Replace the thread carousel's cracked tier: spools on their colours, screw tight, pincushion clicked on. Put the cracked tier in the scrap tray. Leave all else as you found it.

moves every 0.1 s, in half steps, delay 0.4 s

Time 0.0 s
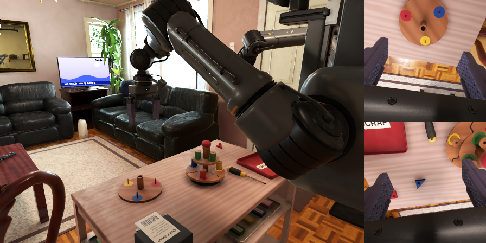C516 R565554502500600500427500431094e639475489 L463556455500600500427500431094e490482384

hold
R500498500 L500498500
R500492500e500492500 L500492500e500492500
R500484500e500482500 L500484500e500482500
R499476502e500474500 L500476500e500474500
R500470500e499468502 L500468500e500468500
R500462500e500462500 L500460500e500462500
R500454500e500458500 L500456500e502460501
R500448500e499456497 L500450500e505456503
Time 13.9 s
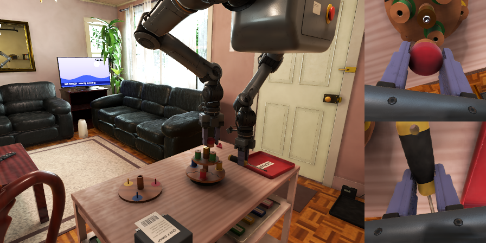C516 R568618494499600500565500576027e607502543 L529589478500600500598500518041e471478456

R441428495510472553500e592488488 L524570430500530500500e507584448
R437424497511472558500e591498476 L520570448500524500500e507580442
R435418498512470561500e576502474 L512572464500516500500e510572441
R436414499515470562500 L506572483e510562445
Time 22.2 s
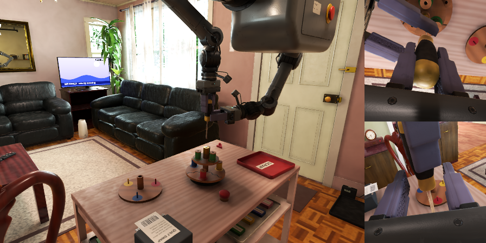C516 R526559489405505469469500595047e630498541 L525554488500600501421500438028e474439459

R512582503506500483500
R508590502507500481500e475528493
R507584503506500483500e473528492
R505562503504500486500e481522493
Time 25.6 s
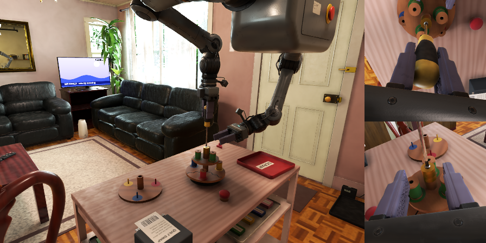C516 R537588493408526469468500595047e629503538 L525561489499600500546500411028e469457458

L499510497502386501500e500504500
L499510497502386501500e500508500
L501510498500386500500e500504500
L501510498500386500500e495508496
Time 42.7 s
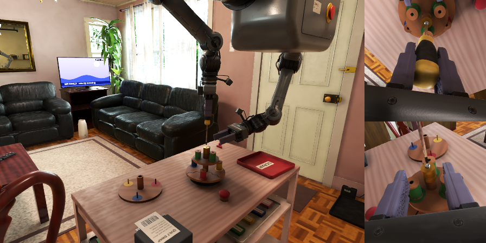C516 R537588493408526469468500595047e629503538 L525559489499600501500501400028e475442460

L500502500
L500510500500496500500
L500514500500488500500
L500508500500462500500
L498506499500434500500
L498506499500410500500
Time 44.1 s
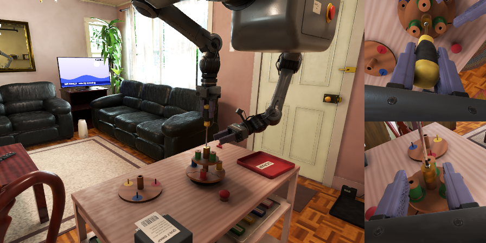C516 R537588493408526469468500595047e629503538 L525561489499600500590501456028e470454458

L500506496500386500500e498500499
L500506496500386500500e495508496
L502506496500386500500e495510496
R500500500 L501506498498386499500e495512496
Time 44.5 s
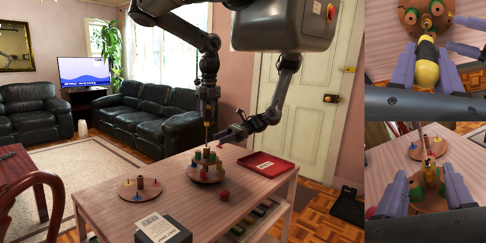C516 R537588493408526469468500595047e629503538 L524560489500600499592501540028e467462456

L501508498498386499500e500502500
L501508498500386500500e500504500
L503508497500386500500e500502500
L503508499500386500500e497512497
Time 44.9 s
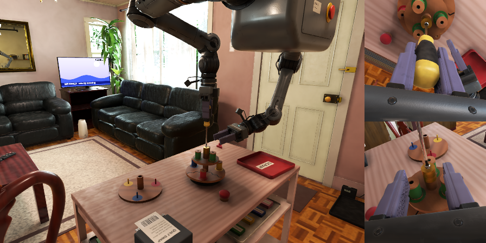C516 R537588493408526469468500595047e629503537 L524560488501600500529500596028e466462455

L503508499500386500500e497508497
L501508498500388500500e500502500
L500508500501394498500e497516497
L500508500500418500500e497522497
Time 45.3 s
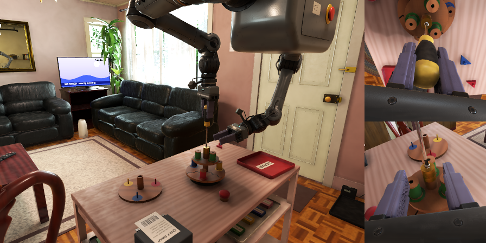C516 R537588493408526469468500595047e629503538 L525560488501600500446500584028e466462455

L500508500500444500500
L501508498500472500500
L499508497500490500500
hold
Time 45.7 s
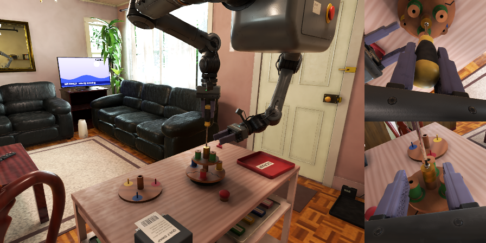C516 R537588493408526469468500595047e629503538 L525560488501600501401501517028e466464455

L501508498500500500500
hold
L501506498
L500502500
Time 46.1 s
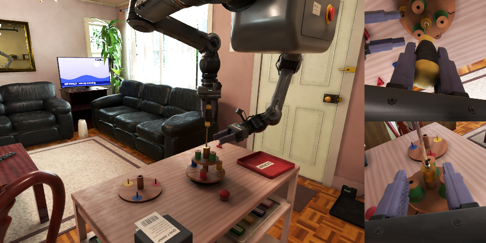C516 R537588493408526469468500595047e629503538 L525560488501600501400501491028e465466455

L500496500500502500500
L500492500500516500500
L500490500500536500500
L500492500500564500500
L501496498500590500500e503470503
L499500497500606500500
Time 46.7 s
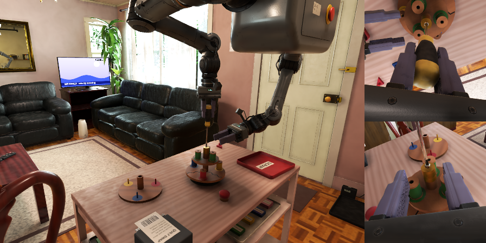C516 R537588493408526469468500595047e629504538 L525560488501600501400501492028e465466455

L497500501500610500500
L498502499500612500500e509464509
L498498499500608500500
L498498499500592500500
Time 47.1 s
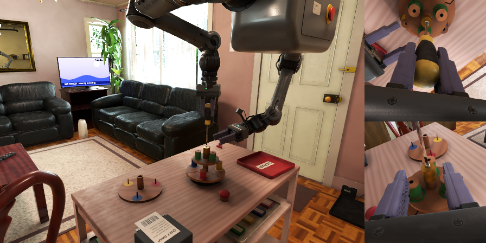C516 R537588493408526469468500595047e629503538 L525559488501600501407501538028e466461455

L499498502500570500500
L498500499500540500500
hold
L500500500
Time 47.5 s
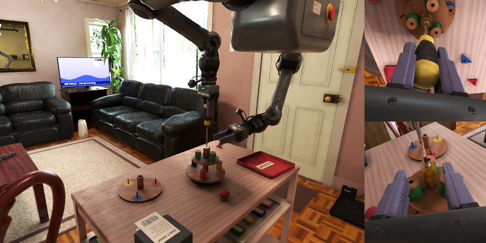C516 R537588493408526469468500595047e629503538 L525559488501600500467501594028e468454457

hold
hold
L499502502
L499504502
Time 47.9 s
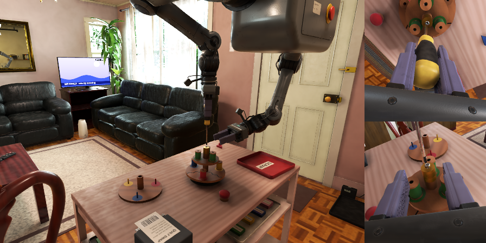C516 R537588493408526469468500595047e629503538 L525559488501600499500501600028e469451457

L500510500500496500500
L500514500500488500500
L500510500500464500500
L503506499500436500500e493520497
L503506499500410500500
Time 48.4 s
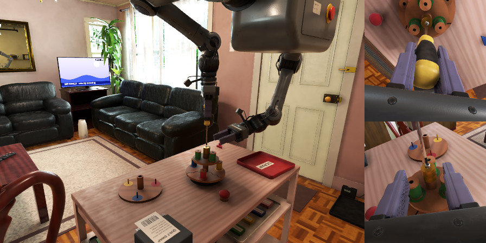C516 R537588493408526469468500595047e629503538 L525559488501600499499501600028e469452458

L503506499500394500500
L500508500501388498500e487538490
L500508500501386498500e489530490
L502508501501392498500
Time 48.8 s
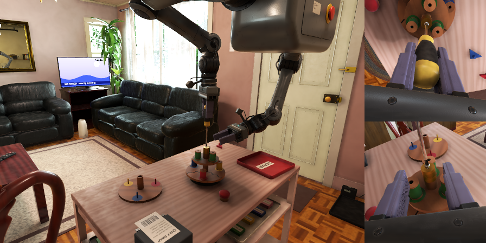C516 R537588493408526469468500595047e629503538 L525560488501600500464501593028e468455457

L502508501502404501500
L500508500502432501500
L498508499501460498500
L498508499501482498500
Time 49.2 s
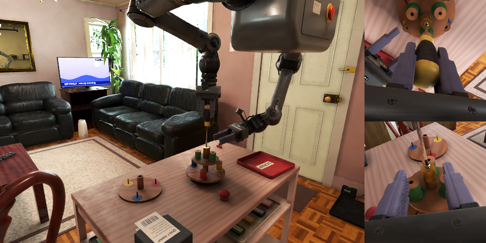C516 R537588493408526469468500595047e629503538 L525560488501600500406501535028e466461456

hold
hold
L500502500e503490503
L500496500500502500500e504474506
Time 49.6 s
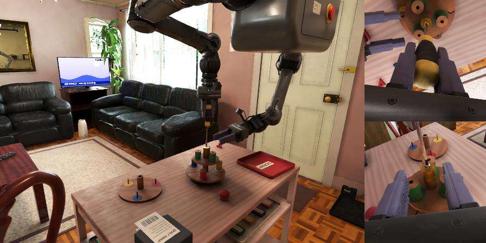C516 R537588493408526469468500595047e629503538 L525560489501600501400501492028e465466455

L500492500500516500500e504466506
L498490499500534500500e501472503
L498492499500564500500e503474503
L498498499500590500500e506470505
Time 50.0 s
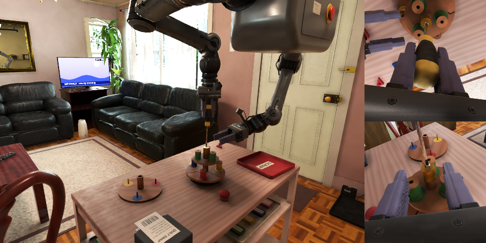C516 R537588493408526469468500595047e629503538 L525560489500600501400501491028e466466455

L500500500500604500500
L498498499500612500500e507482503
L498498499500612500500
L498500499500612500500
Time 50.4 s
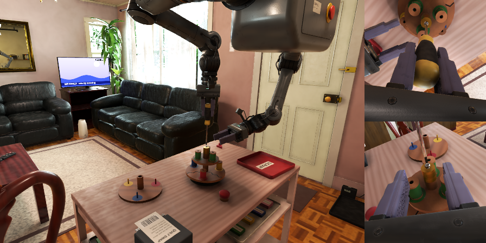C516 R537588493408526469468500595047e629503538 L525559488501600501404500529028e466459456

L499500502500614500500e515462509
L497500501500614500500
L497498501500612500500
L500500500500612500500e523466508
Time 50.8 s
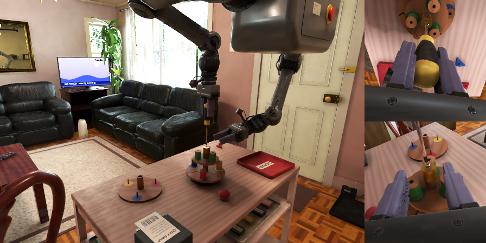C516 R537588493408526469468500595047e629504538 L525559488501600500458501591028e468454457

L499500502500614500500
L499498502500612500500
L499498502500612500500e512488503
L500500500500612500500e505498503
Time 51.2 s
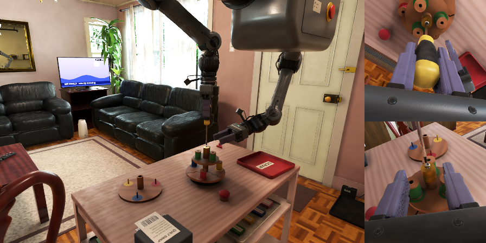C516 R537588493408526469468500595047e629503537 L524559488501600499541501591028e471447459

L502500501500612500500e497506501
L501498503500614500500e504500502
L501500503500614500500e502500501
L502500501500612500500e498504499
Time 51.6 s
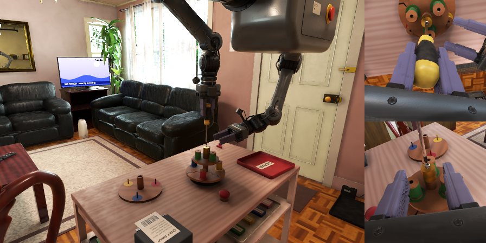C516 R537588493408526469468500595047e629503538 L524559489500600499596501527028e476441460

L502500501500612500500e500500500
L503500499500612500500e498500499
L502498501500600500500e502496501
L500500500500582500500e496504498
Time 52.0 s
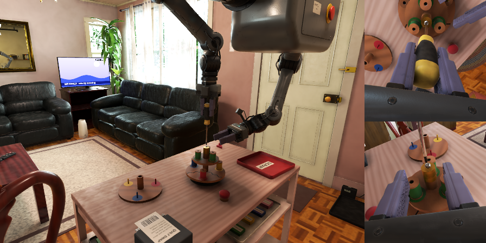C516 R537588493408526469468500595047e629503538 L525559489499600500583501444028e476441461

L500500500500552500500e490512498
L500500500500526500500
hold
hold
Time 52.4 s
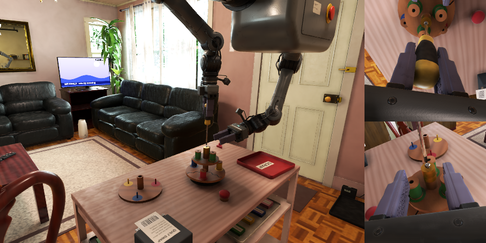C516 R537588493408526469468500595047e629503538 L525559489499600501519501402028e477441461

hold
L501500498
L501504498
L499510497500496500500
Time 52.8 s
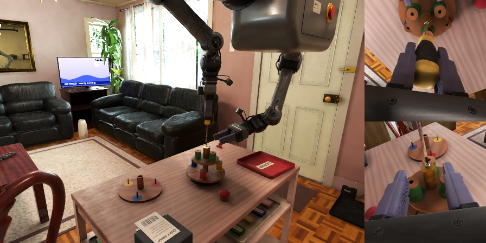C516 R537588493408526469468500595047e629503538 L525559489499600501500501400028e475443460

L500512500500488500500
L500508500500462500500
L498506499500436500500
L498506499500412500500
L498506499498394499500
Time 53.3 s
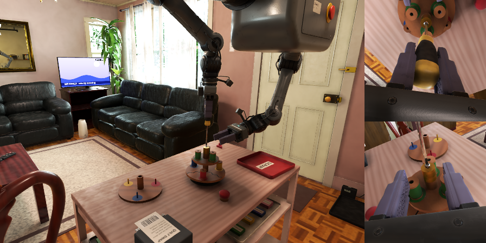C516 R537588493408526469468500595047e629503538 L525560489499600501502501400028e475443461

L498506499500386500500
L496506498500386500500
L497506497500386500500e485534493
L497506497500386500500
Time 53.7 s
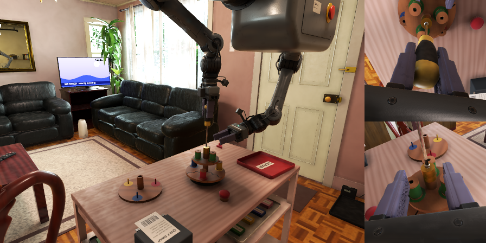C516 R537588493408526469468500595047e629503538 L525560489498600501545501411028e473448460

L499506497500386500500
L499506497500386500500
L499506497498386499500e494512495
L499506497498386499500
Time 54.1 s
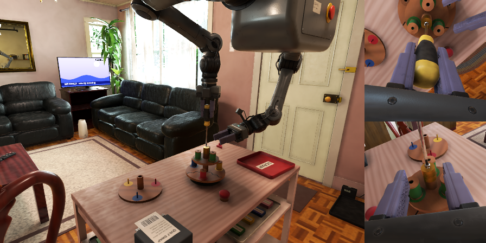C516 R537588493408526469468500595047e629503538 L525560489499600499597501476028e469456458

L500506496500386500500e498500499
L502506496500386500500e500504500
L502506496500386500500e497518497
L502506496500384500500e500506500
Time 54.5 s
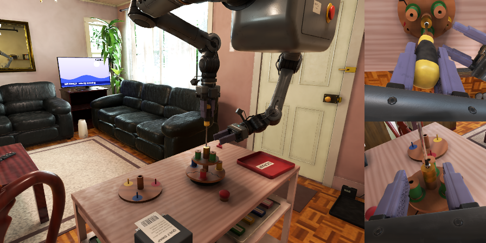C516 R537588493408526469468500595047e629503538 L524560489500600499581501558028e467461456

L501506498500384500500
L501506498498386499500e500502500
L501506498500386500500
L501506498500388500500e502500501
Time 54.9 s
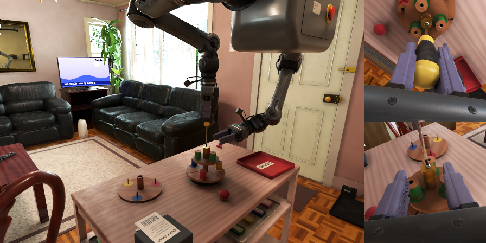C516 R537588493408526469468500595047e629503538 L525560488501600499508501600028e466463455

L501506498500388500500e500498500
L500506500500396500500
L500506500500418500500
L500506500500444500500
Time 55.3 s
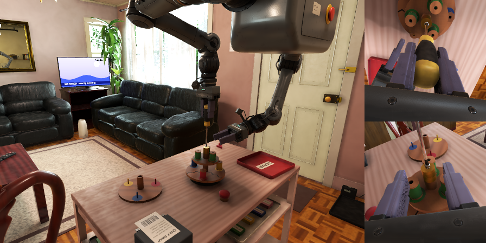C516 R537588493408526469468500595047e629503538 L525560488501600500429501571028e465463455

L501506498500472500500
hold
hold
R506500505499506493494 L498500499e501486503
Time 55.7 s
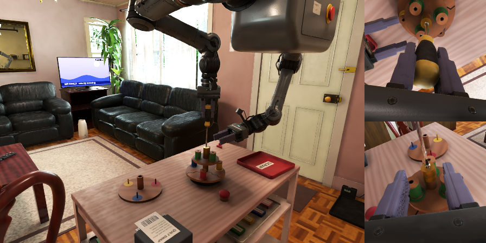C516 R537588493408526469468500595047e629503538 L525560488501600501400501504028e465465455

R515500511496512485500 L498490499e504470506
R527502522493520472500 L500472500e502458505
R537502528491530458500e556456502 L498458499e499460502
R549502536487538448500e564446499 L491452496500498500500e488466492
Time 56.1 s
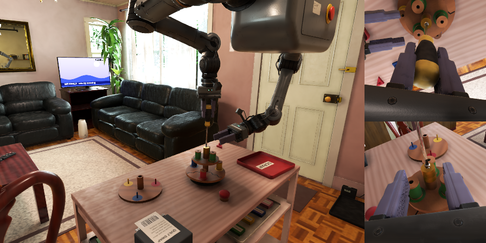C516 R537588493408526469468500595047e629503538 L525560488501600501400501491028e465466454

R558504540485542442500 L476452491500494500500
R559504543484542440500 L450450484498490499500e464436468
R561502539484542440500 L428450475498486499500e452432451
R563502536486542440500 L412454470500484500500e437454431
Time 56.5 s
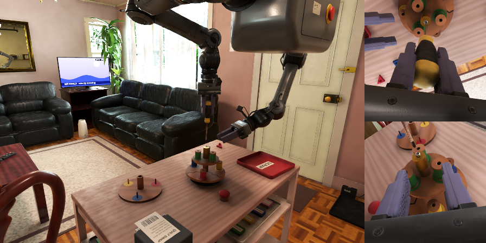C516 R542588497412544482485510598041e637497539 L525555488501600501400501491028e465459455

R563502531485540442500 L408460466500484500500
R558498531486538445500 L406466465499484502500e446464422
R556496532489536448500 L409476469497484501500e460456429
R553498529490534451500 L410488467497484501500e460466424
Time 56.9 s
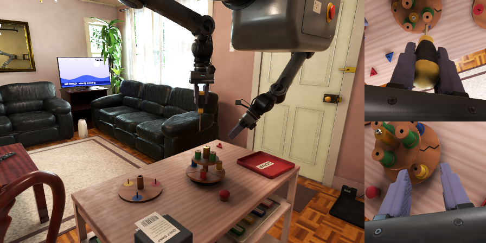C516 R556588506437578499524520595041e646484540 L515544485501600501401501484028e457447448

R548498525490530456500 L402494463500482500500e458488414
R535496519492524465500 L394498462500480500500e462500412
R520498509495514478500 L394500462499480502500e467502414
R509502504498506490500 L401500463499482502500e476502423
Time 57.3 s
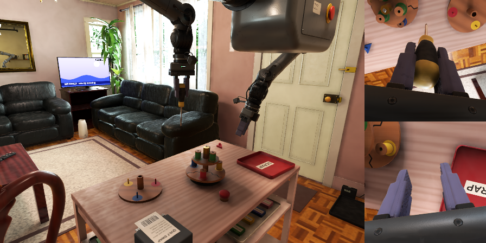C516 R569588512474596504557513581041e644478543 L494537477500600501404501472028e445439430

R504502502 L407500468499484502500e483500432
R503502499499500497500 L424500474500486500500
R498500499 L449500481500490500500
L472500489499494502500
